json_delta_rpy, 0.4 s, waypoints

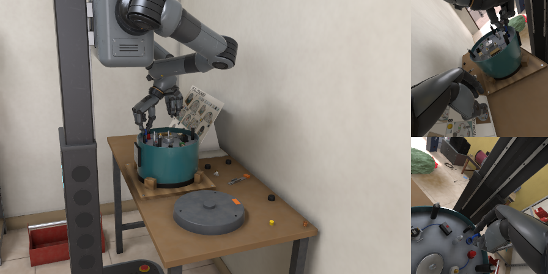R 148 98 212, 0 -1 -100, -97 -25 0, 0, tips 16 35 123, 24 56 125, 6 45 64, -14 43 56. L 331 331 203, 0 0 -100, -17 99 0, 22, tips 17 -28 123, 25 -66 124, 6 -66 124, -13 -41 67. Base. Camera -178 -1300 682, 37 87 -33, 93 -37 5

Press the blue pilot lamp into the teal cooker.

{"right": {"position": {"x": -0.7, "y": -0.3, "z": -15.1}, "rotation": {"roll": 0.2, "pitch": -0.1, "yaw": 0.2}, "thumb": {"thumb_x": 3.1, "thumb_y": 7.8, "thumb_z": -1.9}, "index": {"index_x": -1.0, "index_y": -7.0, "index_z": -2.0}, "middle": {"middle_x": 0.0, "middle_y": 0.0, "middle_z": -0.1}, "ring": {"ring_x": 0.1, "ring_y": 0.1, "ring_z": 0.0}}, "left": {"position": {"x": 0.1, "y": -0.5, "z": 0.1}, "thumb": {"thumb_x": 0.1, "thumb_y": -0.4, "thumb_z": 0.0}, "index": {"index_x": -0.1, "index_y": -0.2, "index_z": -0.4}, "middle": {"middle_x": 0.0, "middle_y": -0.2, "middle_z": 0.0}, "ring": {"ring_x": 0.0, "ring_y": 0.0, "ring_z": 0.1}}, "base": {"forward": -0.1, "left": 0.0, "turn_left": 0.0}}
